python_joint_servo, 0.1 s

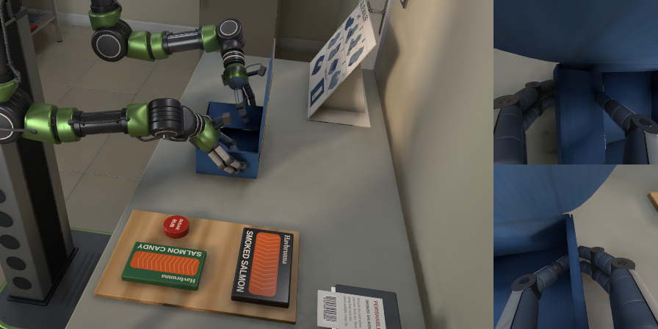R joints -11 -12 107 42 -51 70, 548 -90 42, 74 0 -67, 0 -100 0, 3, tips 0 -11 144, 12 9 146, -12 10 147. L joints 5 1 102 57 -88 81, 543 126 54, 37 -26 -89, -8 -96 25, 51, tips 0 34 145, 12 -35 146, -12 -34 146. Torso joints 687. Base. Camera 642 -1070 757, -6 81 -59, 99 13 7
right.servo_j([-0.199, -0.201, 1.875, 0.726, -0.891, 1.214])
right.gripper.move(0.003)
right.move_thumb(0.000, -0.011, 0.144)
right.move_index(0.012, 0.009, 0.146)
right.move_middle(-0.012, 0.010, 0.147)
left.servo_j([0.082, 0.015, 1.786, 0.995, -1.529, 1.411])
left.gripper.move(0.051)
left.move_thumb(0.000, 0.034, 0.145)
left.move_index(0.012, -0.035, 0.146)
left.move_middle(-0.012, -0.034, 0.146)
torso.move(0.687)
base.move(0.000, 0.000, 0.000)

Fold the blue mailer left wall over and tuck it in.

right.servo_j([-0.198, -0.201, 1.876, 0.730, -0.892, 1.214])
right.gripper.move(0.000)
right.move_thumb(0.000, 0.014, 0.130)
right.move_index(0.012, -0.014, 0.134)
right.move_middle(-0.012, -0.015, 0.133)
left.servo_j([0.068, 0.006, 1.798, 0.961, -1.509, 1.426])
left.gripper.move(0.036)
left.move_thumb(0.000, 0.030, 0.144)
left.move_index(0.012, -0.031, 0.146)
left.move_middle(-0.012, -0.030, 0.145)
